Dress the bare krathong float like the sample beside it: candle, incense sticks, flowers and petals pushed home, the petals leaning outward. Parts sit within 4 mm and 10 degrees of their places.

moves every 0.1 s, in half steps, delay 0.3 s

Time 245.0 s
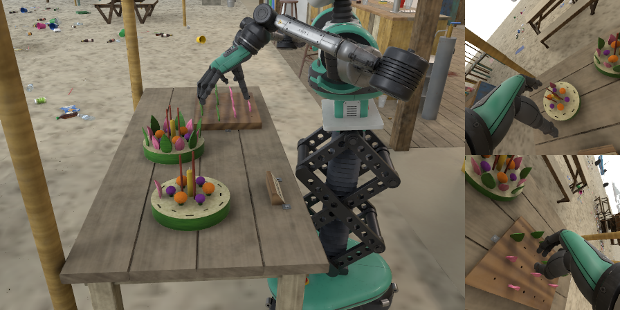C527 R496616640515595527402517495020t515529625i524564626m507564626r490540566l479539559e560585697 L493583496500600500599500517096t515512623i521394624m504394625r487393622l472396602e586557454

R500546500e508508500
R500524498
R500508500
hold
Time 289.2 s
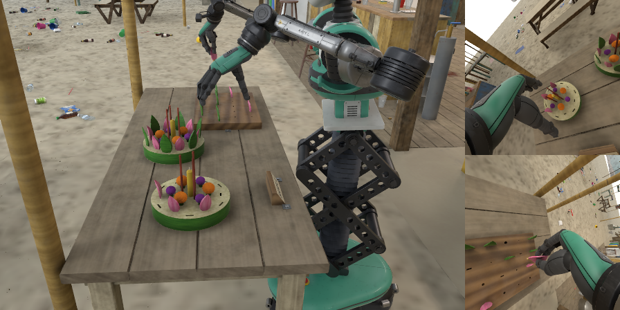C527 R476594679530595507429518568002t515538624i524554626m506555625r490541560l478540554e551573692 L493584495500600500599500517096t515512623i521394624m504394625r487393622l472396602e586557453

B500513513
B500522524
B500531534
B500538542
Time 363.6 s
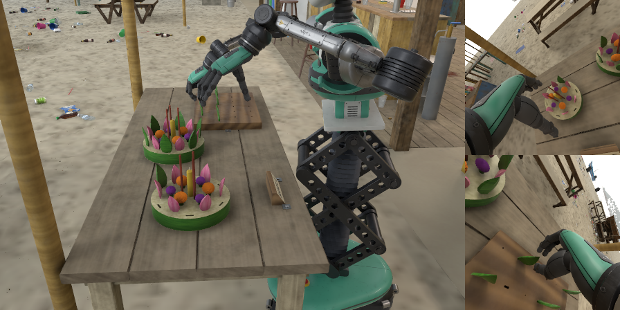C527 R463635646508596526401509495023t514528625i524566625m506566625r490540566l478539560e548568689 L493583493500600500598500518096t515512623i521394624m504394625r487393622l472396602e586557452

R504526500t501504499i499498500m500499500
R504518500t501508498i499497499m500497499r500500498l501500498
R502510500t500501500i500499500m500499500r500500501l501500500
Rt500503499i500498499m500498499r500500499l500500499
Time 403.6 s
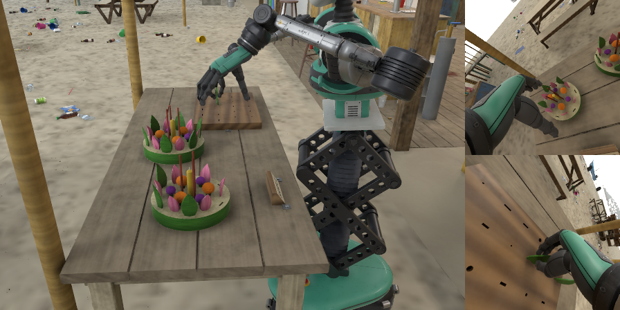C527 R480644680507596526401509495009t515535624i523558625m506559625r490540566l479539559e575572703 L493583495500600500599500517096t515512623i521394624m504394625r487393622l472396602e586557452

Rt501504499i500498499m500499499r500500499l500500499
Rt501506498r500500497l500500497
Rt501507498i499497499m500497499
Ri499497499r500500497l501500497
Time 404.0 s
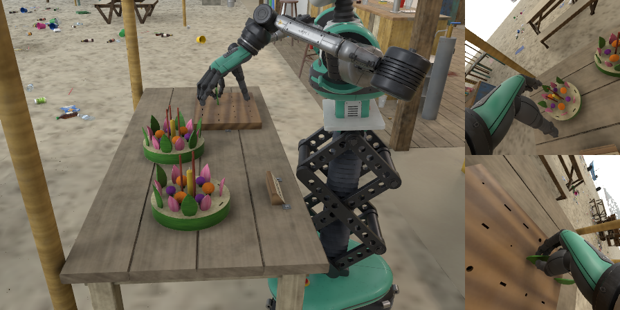C527 R480644680507596526401509495005t515535625i524555626m506556625r490540566l479539560e575572703 L493583495500600500599500517096t515512623i521394624m504394625r487393622l472396602e586557452

Rt500505499r500500497l501501498
Rl500501498
Rr500501498l500501498
R500498500
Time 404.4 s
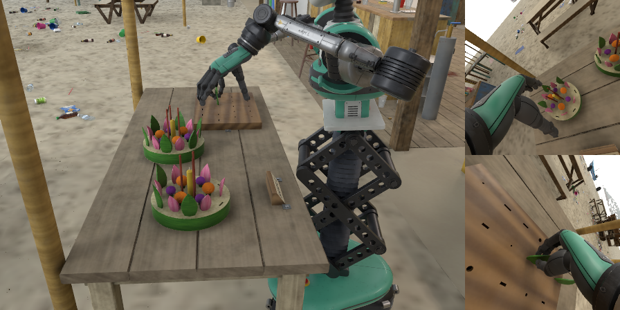C527 R480644680507596526401509495004t515537624i524555626m506556625r490540563l479539557e575572703 L493583495500600500599500517096t515512623i521394624m504394625r487393622l472396602e586557452

R500486500
R500472500r500501499
R502462500
R502452500e504480502
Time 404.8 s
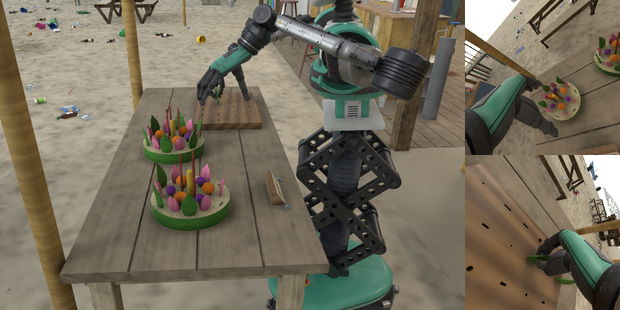C527 R480644680507596526401509495004t515537624i523555625m506556625r490541560l479540554e575572703 L493583495500600500599500517096t515512623i521394624m504394625r487393622l472396602e586557452

R502432496500496500500
R502416488500488500500
R505408476500478500500
R505410466502470500500
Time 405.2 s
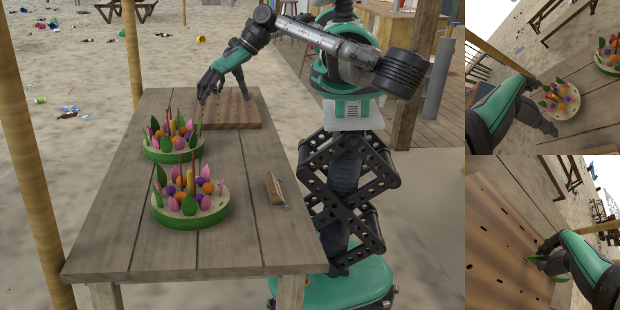C527 R480636680507596526401509495003t515537624i523555625m506556625r490542559l479540554e576570704 L493584495500600500599500517096t515512623i521394624m504394625r487393622l472396602e586557452

R507424460502466500500
R508440458500462498500
R505454460500462498500
R505462460500462500500
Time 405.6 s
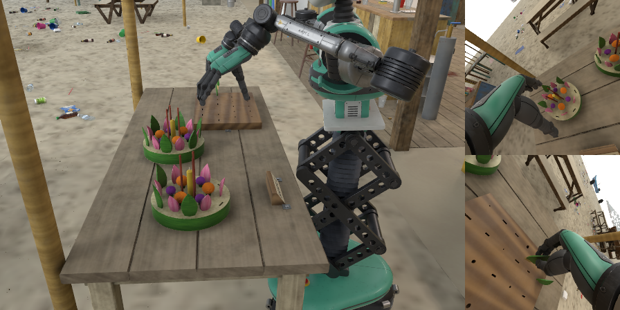C527 R481617675503596527402508480003t515537624i523555625m506556625r490542559l479540554e579566705 L493583495500600500599500517096t515512623i521394624m504394625r487393622l472396602e586557452

R508468458500462500500
R508470458498462500500
R505476460500462498500
R505478460500464498500e490488498
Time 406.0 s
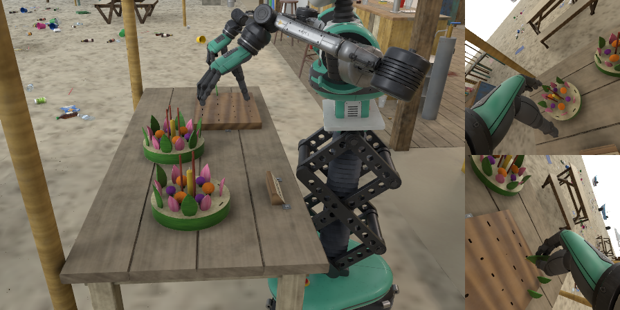C527 R482607666495596527412509454003t515537624i523555625m506556625r490542559l479540554e579564704 L493584495500600500599500517096t515512623i521394624m504394625r487393622l472396602e586557452

R505482460500462500500
R505484460498462500500
R507488460498462498500
R505488462500466500500
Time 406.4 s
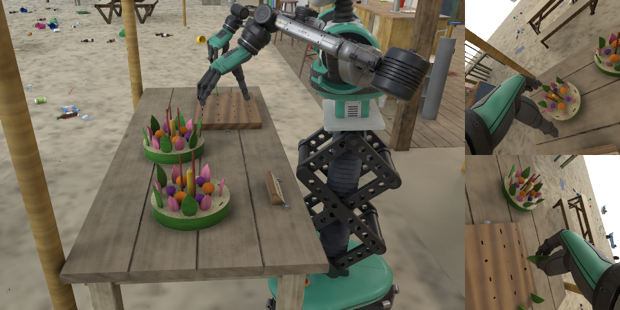C527 R483601657488596525428509431003t515537624i523555625m506556625r490542559l479540554e576562704 L493583495500600500599500517096t515512623i521394624m504394625r487393622l472396602e586557452

R503492476500478500500
hold
hold
hold
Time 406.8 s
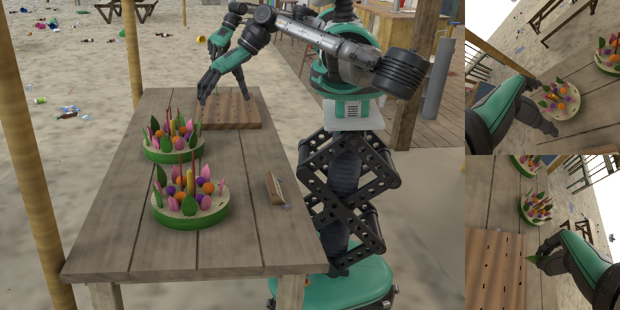C527 R483598649482596521449509414003t515537624i523555625m506556625r490542559l479540554e573562703 L493583495500600500599500517096t515512623i521394624m504394625r487393622l472396602e586557452

hold
hold
B500504505
B500512513
B500522523
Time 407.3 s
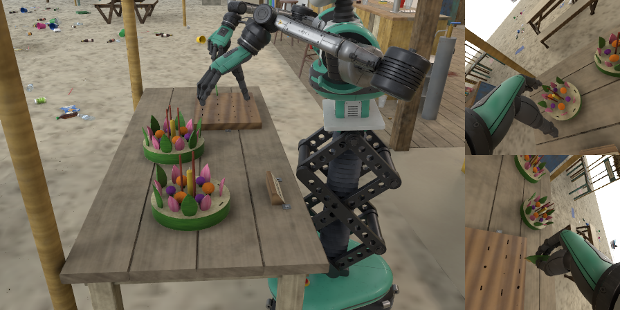C527 R484598647481596520452509413003t515537624i523555625m506556625r490542559l479540554e572562702 L493583495500600500599500517096t515512623i521394624m504394625r487393622l472396602e586557452

B500531532
B500539541
B499546548
B499551553
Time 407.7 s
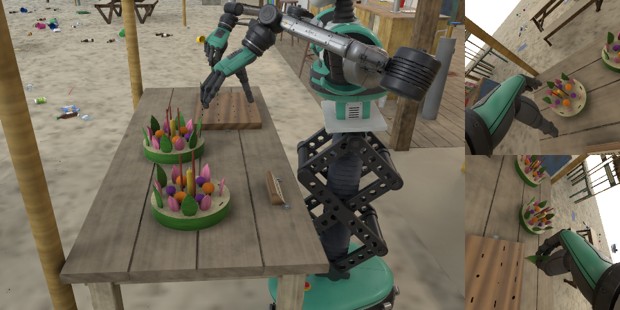C527 R479598637480596518456508410003t515537624i523555625m506556625r490542559l479540554e567562697 L496583485500600499598500521096t515512623i521394624m504394625r487393622l472396602e589557448

B498554558
B498557561
B498558562
B498558562
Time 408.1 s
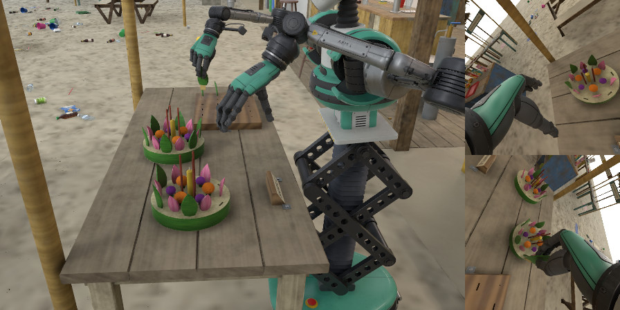C527 R469598598478596516470508405003t515537624i523555625m506556625r490542559l479540554e548562673 L507583450500600500594500535096t515512623i521394624m504394625r487393622l472396602e604557429

B498557561
B499554557
B499549552
B499543546
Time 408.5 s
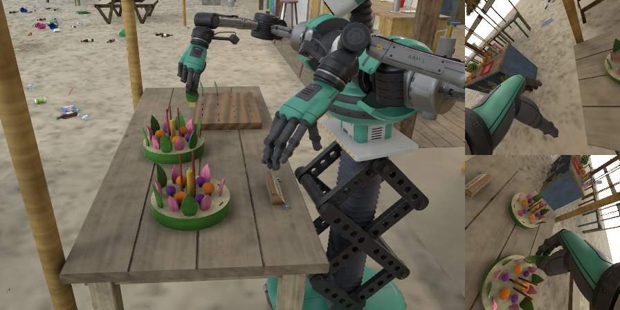C527 R464598550475596512488509401003t515537624i523555625m506556625r490542559l479540554e529562638 L530584411500600500585500552096t515512623i521394624m504394625r487393622l472396602e628557409

B500536539
B500528530
B500520521
B500511511
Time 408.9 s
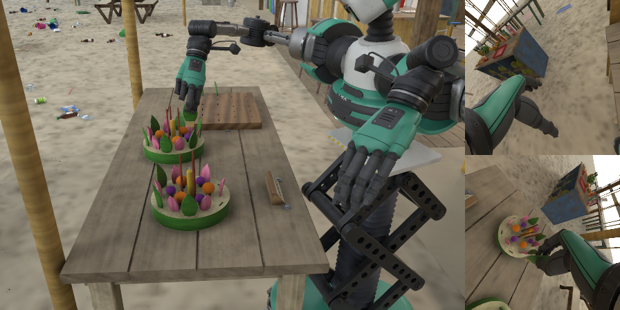C527 R468598510474596508503509400003t515537624i523555625m506556625r490542559l479540554e517562606 L553584382500600500577500564096t515512623i521394624m504394625r487393622l472396602e652557395

hold
hold
Rt501505498i500498499
hold
